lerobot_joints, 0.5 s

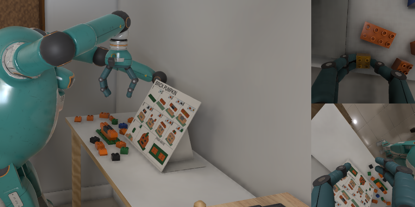R joints 85 96 -49 126 113 -98 -103, 338 -307 325, 1 1 -100, -92 39 -1, 56, tips 0 -37 146, 12 36 147, -12 36 147. L joints 79 41 -75 55 -95 74 138, 595 237 21, 0 1 -100, -32 95 1, 30, tips 0 24 146, 12 -23 147, -12 -23 147. Torso joints 469. Base. Camera 162 -1742 681, 20 94 -26, 98 -20 4
{"right_j1.pos": 85.0, "right_j2.pos": 96.2, "right_j3.pos": -48.5, "right_j4.pos": 126.1, "right_j5.pos": 113.4, "right_j6.pos": -98.1, "right_j7.pos": -102.6, "right_grip.pos": 45, "right_thumb_x.pos": 0.0, "right_thumb_y.pos": -37.2, "right_thumb_z.pos": 145.5, "right_index_x.pos": 11.5, "right_index_y.pos": 36.1, "right_index_z.pos": 146.6, "right_middle_x.pos": -11.5, "right_middle_y.pos": 36.1, "right_middle_z.pos": 146.7, "left_j1.pos": 79.3, "left_j2.pos": 41.1, "left_j3.pos": -75.2, "left_j4.pos": 54.7, "left_j5.pos": -95.1, "left_j6.pos": 74.3, "left_j7.pos": 138.3, "left_grip.pos": 23, "left_thumb_x.pos": 0.0, "left_thumb_y.pos": 23.8, "left_thumb_z.pos": 145.5, "left_index_x.pos": 11.5, "left_index_y.pos": -23.0, "left_index_z.pos": 147.1, "left_middle_x.pos": -11.5, "left_middle_y.pos": -22.7, "left_middle_z.pos": 147.0, "t1.pos": 469.2, "forward.pos": 0.0, "left.pos": 0.0, "turn_left.pos": 0.0}

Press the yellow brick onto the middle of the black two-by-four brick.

{"right_j1.pos": 85.0, "right_j2.pos": 96.3, "right_j3.pos": -48.5, "right_j4.pos": 126.1, "right_j5.pos": 113.4, "right_j6.pos": -98.1, "right_j7.pos": -102.6, "right_grip.pos": 45, "right_thumb_x.pos": 0.0, "right_thumb_y.pos": -37.5, "right_thumb_z.pos": 145.6, "right_index_x.pos": 11.5, "right_index_y.pos": 36.2, "right_index_z.pos": 146.5, "right_middle_x.pos": -11.5, "right_middle_y.pos": 36.4, "right_middle_z.pos": 147.2, "left_j1.pos": 79.5, "left_j2.pos": 41.8, "left_j3.pos": -75.1, "left_j4.pos": 56.0, "left_j5.pos": -95.0, "left_j6.pos": 74.6, "left_j7.pos": 138.6, "left_grip.pos": 10, "left_thumb_x.pos": 0.0, "left_thumb_y.pos": 15.6, "left_thumb_z.pos": 142.3, "left_index_x.pos": 11.5, "left_index_y.pos": -16.3, "left_index_z.pos": 144.8, "left_middle_x.pos": -11.5, "left_middle_y.pos": -16.5, "left_middle_z.pos": 144.6, "t1.pos": 469.2, "forward.pos": 0.0, "left.pos": -0.1, "turn_left.pos": 0.0}
